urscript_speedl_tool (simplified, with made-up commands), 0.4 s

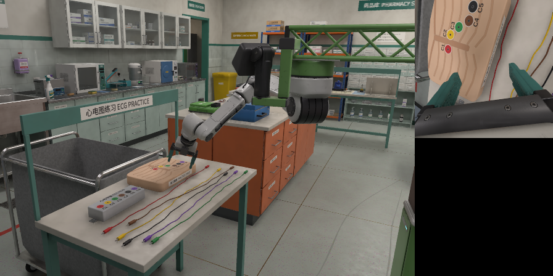R -119 509 1440, -28 89 35, 95 31 -2, 94. Base. Camera 625, 0 26 96, 100 -1 0

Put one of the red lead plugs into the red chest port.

speedl(in_tool([0.042, 0.049, -0.024, -0.55, 0.59, 0.09]), a=5)
rq_move(0)
set_base([0.000, 0.000, 0.000])
